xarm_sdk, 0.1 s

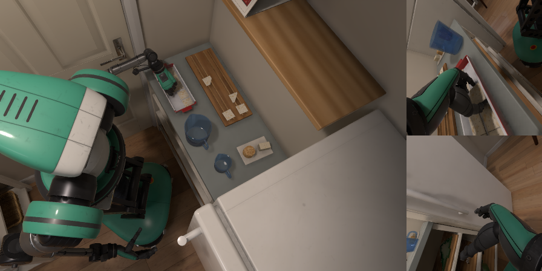R 186 -235 767, 68 73 -11, 66 -67 -36, 96, tips 15 -12 123, 21 106 124, 4 106 125, -13 107 122, -28 104 102. L 186 506 866, 19 24 -95, -56 82 9, 30, tips 16 -15 124, 15 -77 126, 6 -44 71, -10 -41 63, -21 -39 57. Base. Camera 348 -225 2089, 3 37 -93, 99 9 7
right.set_servo_cartesian([185.7, -235.0, 766.5, -107.3, -68.1, -26.8])
right.set_gripper_position(850)
right.move_thumb(15.0, -12.1, 123.1)
right.move_index(21.1, 105.7, 124.2)
right.move_middle(4.0, 106.3, 125.3)
right.move_ring(-12.5, 106.7, 121.6)
right.move_little(-28.1, 104.4, 102.2)
left.set_servo_cartesian([186.1, 505.8, 866.4, 174.3, 17.0, -147.4])
left.set_gripper_position(268)
left.move_thumb(15.5, -15.1, 124.5)
left.move_index(15.3, -77.1, 125.8)
left.move_middle(6.3, -43.7, 70.8)
left.move_ring(-9.8, -40.9, 62.9)
left.move_little(-20.9, -39.0, 57.2)
base.move(0.0, 0.0, 0.0)

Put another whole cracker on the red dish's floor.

right.set_servo_cartesian([186.0, -234.9, 766.5, -107.5, -68.1, -26.7])
left.set_servo_cartesian([184.9, 505.1, 864.2, 174.3, 17.0, -147.3])
left.set_gripper_position(139)
left.move_thumb(15.8, -17.8, 124.3)
left.move_index(15.5, -74.2, 125.6)
left.move_middle(6.3, -43.7, 70.7)
left.move_ring(-9.9, -41.0, 62.6)
left.move_little(-20.9, -40.0, 56.2)
base.move(0.0, -0.1, 0.0)
